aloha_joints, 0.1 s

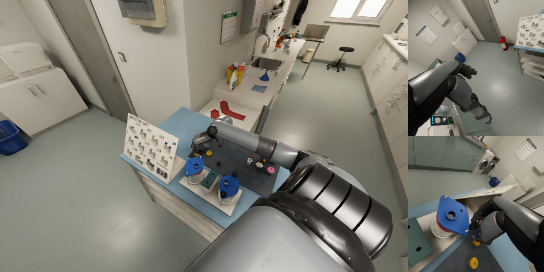R joints 3 56 -13 102 73 -56 -32, 523 -347 203, 1 -1 -100, 71 70 0, 19, tips 17 28 124, 25 63 125, 6 63 124, -14 43 56. L joints -24 71 65 127 90 -97 16, 371 481 601, 0 0 -100, -100 0 0, 96, tips 17 13 122, 29 -106 123, 6 -107 125, -18 -107 121. Torso joints 928. Base. Head -38 45. Camera 114 -50 825, 56 -44 -71, -62 -79 0
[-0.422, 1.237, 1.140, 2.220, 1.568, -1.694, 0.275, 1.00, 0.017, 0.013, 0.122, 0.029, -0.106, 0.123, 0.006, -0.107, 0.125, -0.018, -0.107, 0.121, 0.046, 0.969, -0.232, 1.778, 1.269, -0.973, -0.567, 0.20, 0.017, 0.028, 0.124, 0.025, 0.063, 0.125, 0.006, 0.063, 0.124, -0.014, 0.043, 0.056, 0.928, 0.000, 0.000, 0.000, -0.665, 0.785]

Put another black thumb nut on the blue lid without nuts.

[-0.422, 1.237, 1.141, 2.221, 1.569, -1.694, 0.276, 1.00, 0.017, 0.013, 0.122, 0.029, -0.106, 0.123, 0.006, -0.107, 0.125, -0.018, -0.107, 0.121, 0.056, 0.960, -0.241, 1.758, 1.274, -0.973, -0.577, 0.04, 0.019, 0.043, 0.119, 0.024, 0.054, 0.122, 0.006, 0.055, 0.122, -0.013, 0.043, 0.056, 0.928, 0.000, 0.000, 0.000, -0.663, 0.785]
